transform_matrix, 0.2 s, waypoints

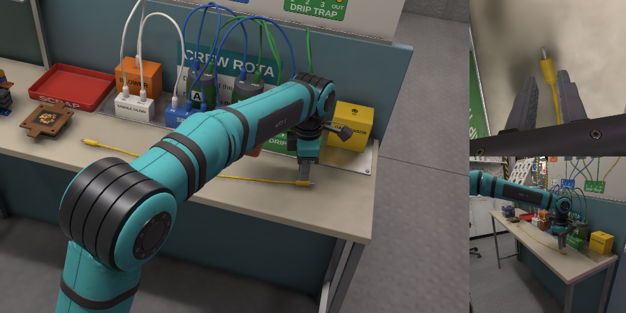R 832 -145 49, 4 -9 -100, -90 -43 0, 23. Camera -41 -331 860, 69 29 -67, 45 -89 7
matrix: 0.425 -0.904 0.040 0.832 -0.900 -0.427 -0.087 -0.145 0.096 0.001 -0.995 0.049; gripper: 0.023

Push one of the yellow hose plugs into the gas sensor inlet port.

matrix: 0.424 -0.905 0.040 0.832 -0.901 -0.425 -0.086 -0.145 0.095 0.000 -0.996 0.046
